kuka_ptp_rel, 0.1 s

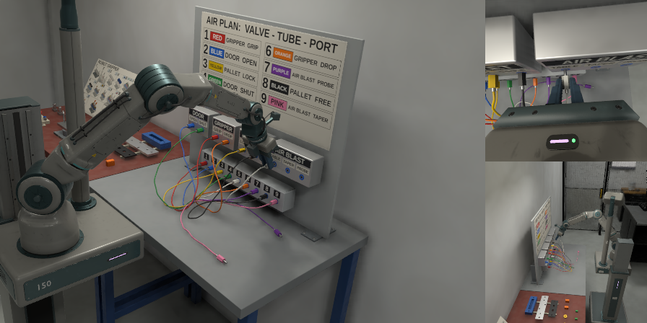R joints -51 43 40 83 -35 36 11, 199 675 1073, 1 50 -87, 100 -1 1, 15. Torso joints 573. Base. Camera 1134 -387 1686, -65 65 -40, 68 73 8

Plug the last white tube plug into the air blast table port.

PTP_REL {A1 -0.23, A2 0.21, A3 -0.07, A4 -0.38, A5 -0.04, A6 0.16, A7 0.01}
GRIP(0.0)
